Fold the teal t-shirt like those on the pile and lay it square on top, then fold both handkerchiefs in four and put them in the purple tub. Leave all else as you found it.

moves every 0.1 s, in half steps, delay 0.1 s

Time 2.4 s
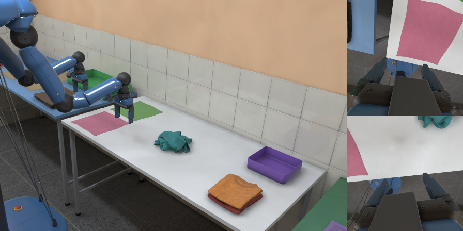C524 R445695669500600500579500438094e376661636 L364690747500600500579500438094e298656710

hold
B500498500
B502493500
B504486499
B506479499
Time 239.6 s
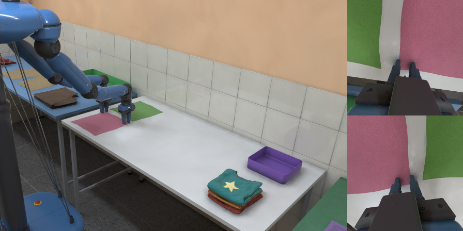C524 R436737747500600500567500574026e395658681 L391736785500600500434500425026e329661738

hold
L500500500
R500502500 L500502500
hold
R500502500
R499502499500500500495 L499504499500500500494
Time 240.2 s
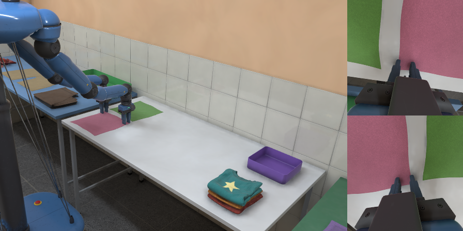C524 R435737747500600500567500574026e395658681 L391737785500600500434500425026e329660738

R497502497 L497504497
R496504496500500500490 L496504496500500500490
R496504496 L496504496
R496504496500500500490 L496504496500500500490
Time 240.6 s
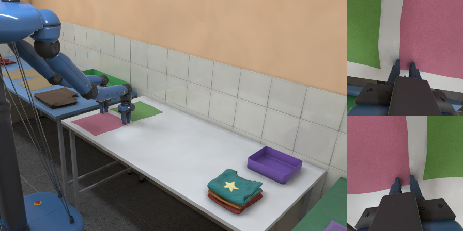C524 R435737746500600500567500574026e394659680 L391737785500600500434500425026e329661737

R496504496500500500494 L496504496500500500494
R496504496500500500492 L496504496500500500492
R496504496 L496504496
R496504496500500500495 L496504496500500500495
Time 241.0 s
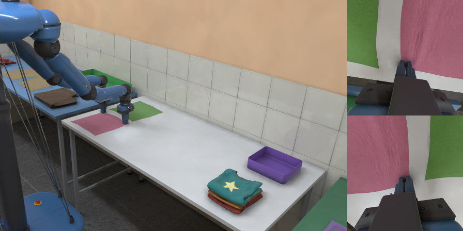C524 R434737746500600500567500574007e393660679 L390737784501600500434501425007e328662736

R496506496 L496504496
L497504497
R499506496
L499504499
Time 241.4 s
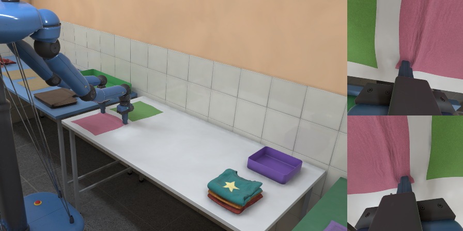C524 R434737745500600501567499574000e393661678 L390737783501600500434501425000e327663736

hold
hold
hold
R499496496 L499496499499500501500
R499488496499500501500 L499488499
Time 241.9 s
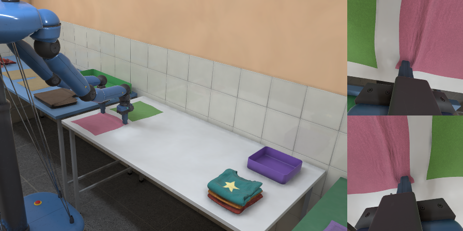C524 R434737745500600501567499574000e393661678 L389737783501600500434501425000e327663736

R499480499499500501500 L500480500499502501500
R499478499 L497480500
L499486499
R499496499 L499496499
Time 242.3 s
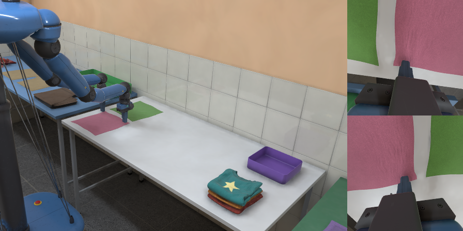C524 R433733744500600500567500574000e392662677 L389733783500600499433499426000e326663735

hold
hold
R497500500500500500532 L502498496500500500532
R496498498499500499540 L503498489503500500540
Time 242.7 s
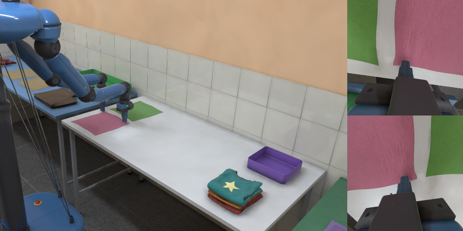C524 R433733744500600500567500574000e392662677 L389733783500600499433499426000e326663735

R494500497499500499540 L502502487503500500540
R494506497500500500540 L501506489500500500540
R497510497500500500536 L500510494500500500540
R499512499 L499512499500500500540
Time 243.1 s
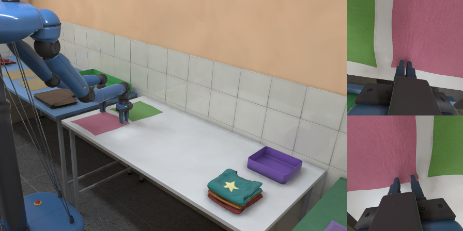C524 R432733744500600499567501574031e391663677 L390733781500600500433500426009e326664734

R500512500 L500514500500500500529
R500512500 L500512500
L500506500
hold
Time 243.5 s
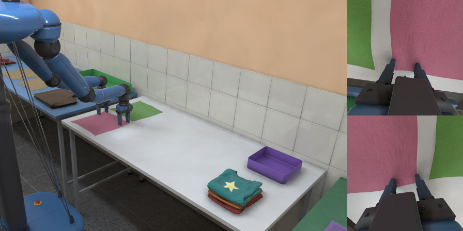C524 R432737744500600499567501574052e391662677 L390736781500600500433500426052e326664734

hold
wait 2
R500502500 L500502500
R500504500 L499504499
L499506499
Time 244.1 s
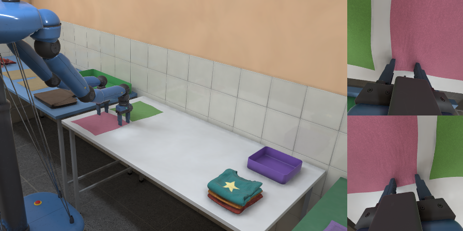C524 R432737744500600499567501574052e391662677 L390737781500600500433500426052e326664734

R499504499
hold
R500504500500500500495 L499508499500500500495
hold
R500506500 L499506499
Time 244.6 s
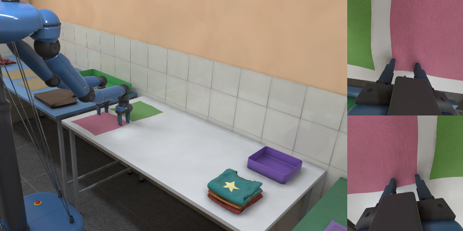C524 R432737744500600500567500574052e391662677 L390737781500600501433500426052e326664734

hold
hold
hold
R500504500
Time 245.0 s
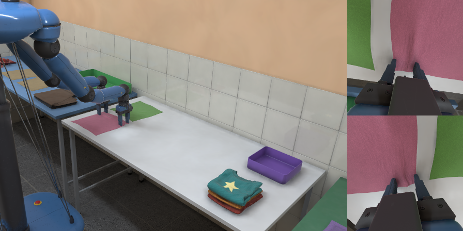C524 R432737744500600500567500574047e392662677 L390737781500600501433500426047e326664734

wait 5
R500506500
hold
hold
R500504500
L500508500
hold
L500506500
R500506500
hold
hold
R500504500
hold
hold
R500506500
hold
hold
R500504500
hold
hold
R500506500
hold
hold
R500504500 L500508500
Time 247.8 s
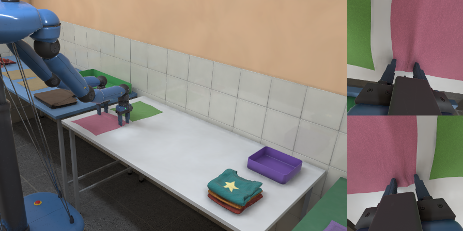C524 R432737744501600500567500574047e392662677 L390737781500600501433500426047e326664734

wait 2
R500506500 L499506501
hold
L500506500
R500504500500500500495 L500506500500500500495
hold
R500506500
L500508500
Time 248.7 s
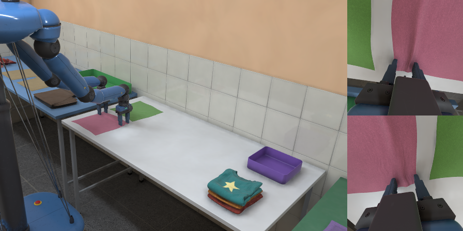C524 R432737744501600500567500574047e391662677 L390737781500600501433500426042e326664734

hold
R500504500
R500504500500500500496 L500506500499500501495
R500506500
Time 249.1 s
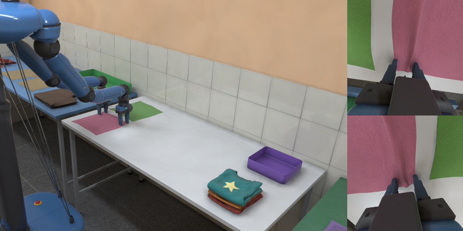C524 R432737744501600500567500574038e391662677 L390737781500600500433500426038e326664734

L497508500500500500500
hold
R500504500
hold
hold
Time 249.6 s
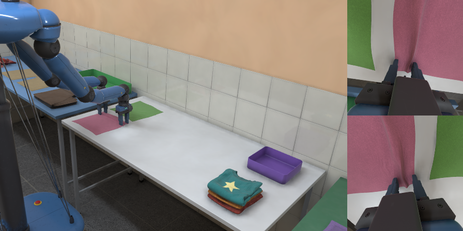C524 R432737744501600500567500574038e391662677 L390737781500600500433500426037e326664734

L499506499
R500506500
hold
L499508499
R500504500
hold
hold
hold
hold
R500506500
L497506500
hold
R500504500 L499508499
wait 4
R500506500
hold
hold
R500504500
hold
hold
hold
R500506500
hold
hold
R500504500
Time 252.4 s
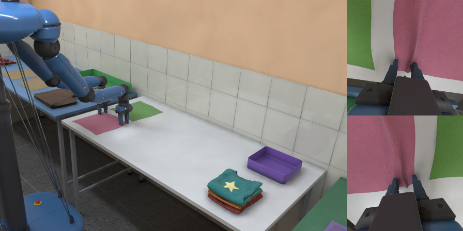C524 R432737744501600500567500574038e391662677 L390737781500600501433500426037e326664734

hold
hold
hold
R500506500
hold
hold
R500504500
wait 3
R500506500
hold
hold
R500504500
hold
R500504500499498501495 L499508499500500500496
R500506500
R500506500500500500500 L499508499499500501496
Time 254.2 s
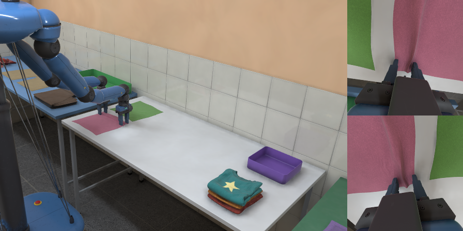C524 R432737744500600499566500575038e392662677 L390737781500600501433501426037e326664734

hold
R500504500 L500506500500500500497
L500508500500500500490
R500506500
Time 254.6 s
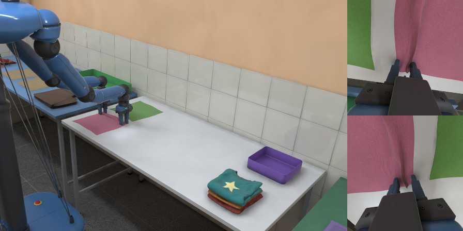C524 R432737744500600500566500575033e391662677 L390737781500600501433500426031e326664734

L497508500499500501509
hold
hold
L497508500500500500500
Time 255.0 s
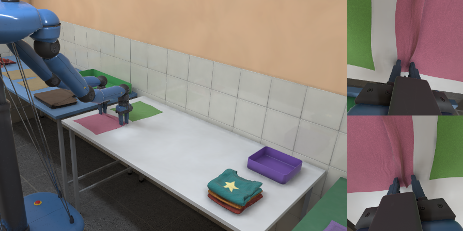C524 R432737744500600500566500575033e392662677 L390737781500600500433500426023e327664734

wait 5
L499506499
hold
L499508499
hold
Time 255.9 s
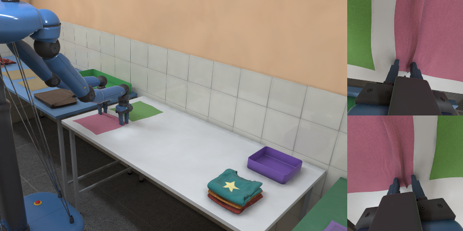C524 R432737744500600500566500575033e392662677 L390737781500600501433500426032e326664734

R500504500500500500495 L497508500499500501496
hold
R500506500
L499508499500500500500
hold
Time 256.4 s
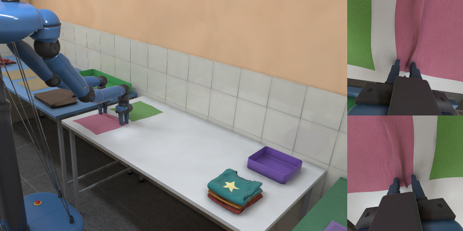C524 R432737744500600500566500575033e391662677 L390737781500600500433500426029e326664734

hold
hold
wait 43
R499506499500500500495 L499510499500500500495
L499508499
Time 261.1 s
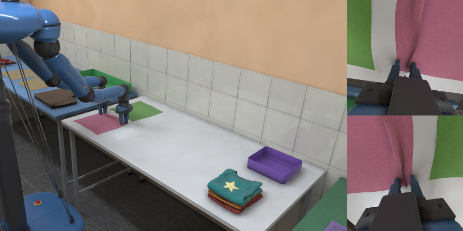C524 R432737744501600500566500575029e391662677 L390737781500600501433500426029e326664734

hold
L499508499499500501500
hold
hold
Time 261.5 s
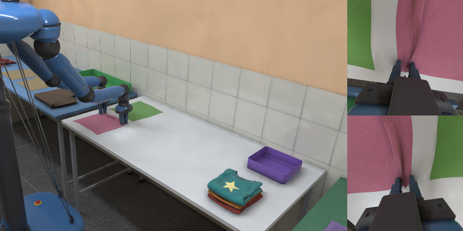C524 R432737744501600500566500575024e391662677 L390737781500600500433500426024e326664734

hold
hold
R501508499
hold
R500506500
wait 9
R501508499
hold
R500506500
hold
hold
hold
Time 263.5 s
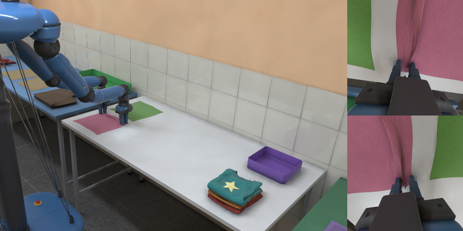C524 R432737744501600500566500575024e391662677 L390737781500600501433500426024e326664734

hold
hold
hold
hold
hold
hold
hold
hold
hold
R500508500
hold
R501506499
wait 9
R500508500
R500506500
hold
R500506500499500501495 L499508501500500500495
hold
hold
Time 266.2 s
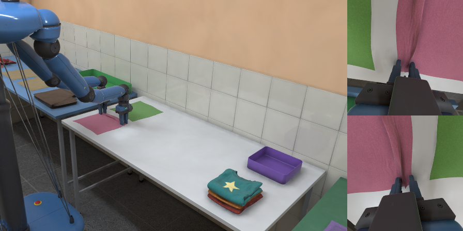C524 R432737744500600500566500575024e392662677 L390737781500600501433501426024e326664734

L499508499
hold
R501508499
hold
hold
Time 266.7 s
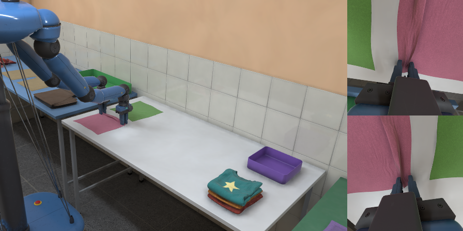C524 R432737744500600500566500575019e392662677 L390737781500600501433501426019e326664734

R500506500 L500508500499500501500
hold
R500506500500500500495 L497510500500500500495
L497508500
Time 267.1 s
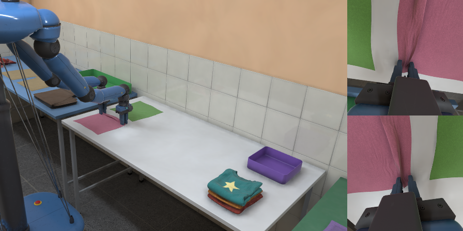C524 R432737744500600500566500575019e392662677 L390737781500600501433500426019e326664734

hold
R500508500 L499508499499500501500
hold
hold
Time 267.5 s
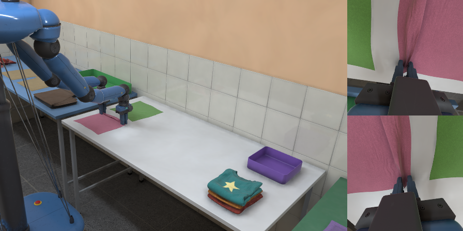C524 R432737744500600500566500575015e392662677 L390737781500600501433500426014e326664734

R500506497500502500495 L500510500500500500496
hold
R500508500499500501500 L497508500499500501497
hold
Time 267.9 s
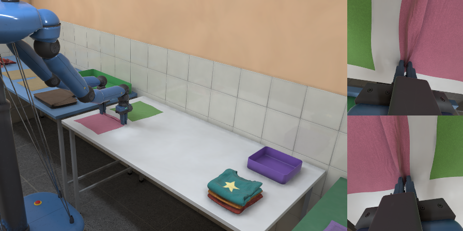C524 R432737744500600500567500574009e391663677 L390737781500600501433501426005e326664734

R501502501500500500500 L501502501500500500505
hold
hold
hold
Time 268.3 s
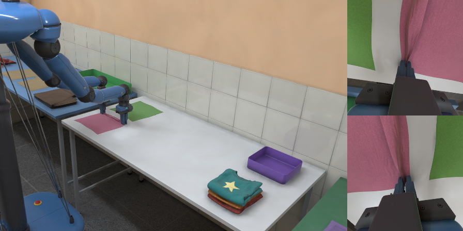C524 R432737744500600500567500575009e391662677 L390737781500600501433500426004e326664734

hold
R500502500500500500495 L500502500500500500495
R500502500500500500495 L500502500500500500495
R500502500500500500495 L500502500500500500495
hold
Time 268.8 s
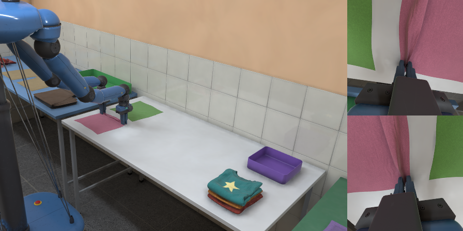C524 R432737744500600500567500575007e391662677 L390737781500600501433501426007e326664734

hold
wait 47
R499494499501500499500 L499494499501500499500
R496486496503500497500 L496486496503500497500
R493476493506500495500 L493476493504500496500
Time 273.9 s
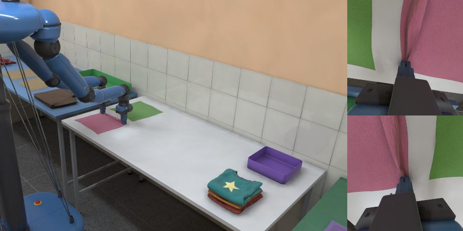C524 R432736744501600500567499575002e391663676 L390736781501600501433501426003e326664734

R489470488507500493500 L489470488507500493500
R485470484509500492500 L487470485509500492500
R484472482510500491500 L484474482509500492500
R484476482509500492500 L484478482509500492500
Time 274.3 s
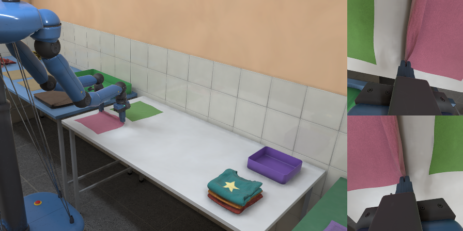C524 R430731741506600506566492574002e386668669 L388730778505600506433508426003e319669728

R483480481509500492500 L483482481509500492500
R481484479510500491500 L481484479510500491500
R480486478510500491500 L480484478510500491500
R480486478510500491500 L480484478510500491500
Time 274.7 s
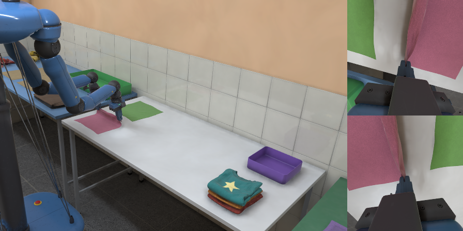C524 R426726737512598514565482573002e380674659 L384726774512598514434518427003e311674721

R479486476510500491500 L479486476510500491500
R479490476510500491500 L479490476510500491500
R479494476510500491500 L479494476510500491500
R479498476510500491500 L479500476510500491500
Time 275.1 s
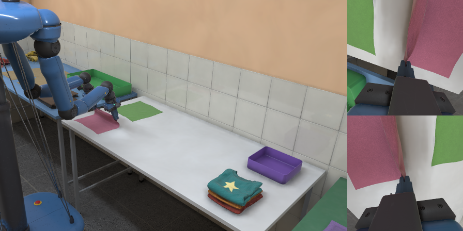C524 R422723732519596520564472572002e373678649 L380723770518596520436527428003e301678714

R479502476510500491500 L479504476510500491500
R479506476510500491500 L479506476510500491500
R480510478510500491500 L480508478510500491500
R480512478510500491500 L480512478510500491500
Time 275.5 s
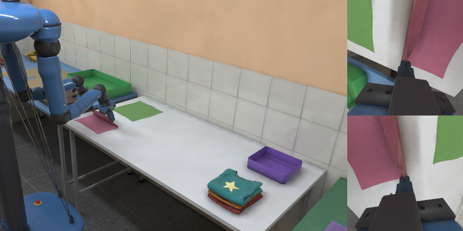C524 R417723727526592529561461569002e367680638 L374724764526592529438539431003e290680707

R480514478510500491500 L481514479512500489500
R481518479510500491500 L481518479512500489500
R484520482510500491500 L484520482510500491500
R488518487509500492500 L488518487507500493500
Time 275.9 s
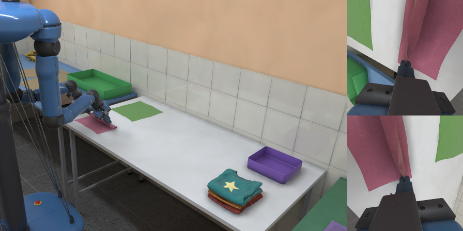C524 R413726722532588535559452566002e362680627 L371726759532588536441548435003e280680701

R492514491507500496500 L492512491506500495500
R496508496 L496506496
R499502499 L499502499
hold
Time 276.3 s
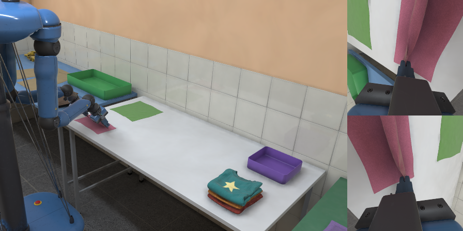C524 R410730719536584541556446562002e360680621 L368730757536584541444554437003e274679699

hold
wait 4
R500498500
R503492503497500500500 L503492503499500501500
R505484506494500503500 L505484506496500504500
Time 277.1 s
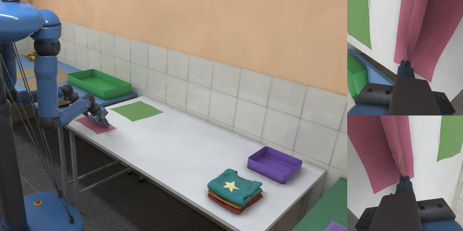C524 R410730720536584540556446562002e360680621 L368730757536584541444554437003e274679699

R509476510493500507500 L509478510491500508500
R516474515490500509500 L513474515488502511500
R522476521487500512500 L519476521488502511500
R521482524487500512500 L521482524488500511500
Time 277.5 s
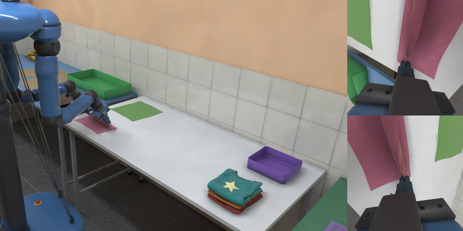C524 R413725722532588536558452565002e362680627 L370725759532588535441547435003e281680702

R523486525487500512500 L523488525487498512500
R524490527488500511500 L524490527487500512500
R525494528488500511500 L525494528488500511500
R525498528488500511500 L525498528488500511500
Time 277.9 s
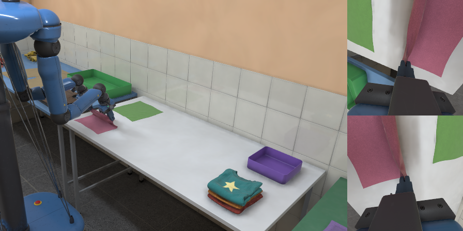C524 R418722727524593527562464570002e369679641 L375722764524594526437535431002e293680709

R524504527488500511500 L524504527488500511500
R524510527487502509500 L524510527490500509500
R524512527490500509500 L524514527490500509500
R523514525490500509500 L523516525488500511500
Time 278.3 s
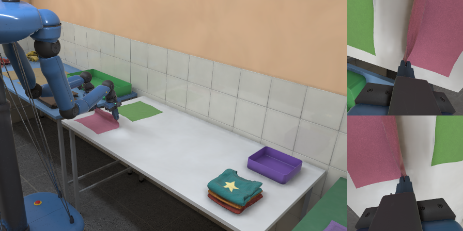C524 R423723734516597517565476572002e376676654 L381723771516597518435524428002e305677717

R521518524488500511500 L521518524488500511500
R521522524488500511500 L521520524490500509500
R520526522490500509500 L520524522490500509500
R519526521490500509500 L519526521490500509500
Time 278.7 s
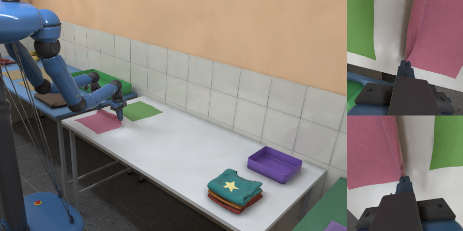C524 R428726738509599510566486574002e383671665 L385727776509599510434514427002e315672725

R516528518491500508500 L516530518491500508500
R515530516493500507500 L513530515493500507500
R509528510494500505500 L509526510494500505500
R507518507497500503512 L507518507497500503511
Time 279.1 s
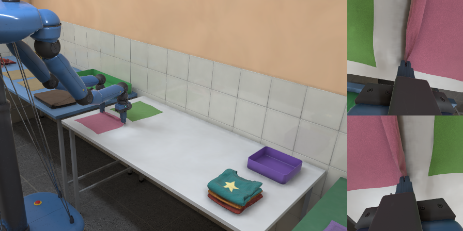C524 R432734743502600501567498574002e390664675 L389734780502600502433502426002e324666732

R505508506 L505510506499500501500
R507502507500500500523 L507502507500500500522
R508500509 L508502509
R509500510500500500534 L508502509500500500524
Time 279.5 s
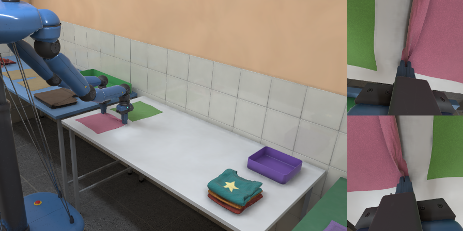C524 R434737745500600500567500575002e393661678 L391737782500600500433500426012e328662736

R508500509 L508502509
R509498510500500500519 L508502509500500500511
R508500509 L508502509
R507498507 L507502507
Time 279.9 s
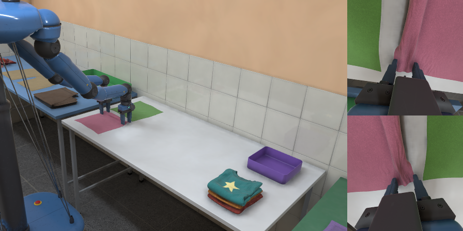C524 R435737747500600500567500575047e395658681 L393737784500600500433500426047e330660738

R504498504 L505502506
R503500503
hold
hold
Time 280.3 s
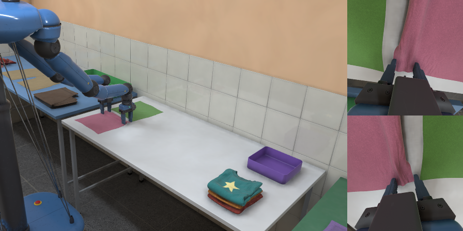C524 R437736748500600500567500575047e396656683 L394737785500600500433500426047e332658739

R497480497500500500503 L496482496500500500503
R492464494500500500505 L492464491500498500504
R482466484 L484464482
R476474473 L476474473500500500503
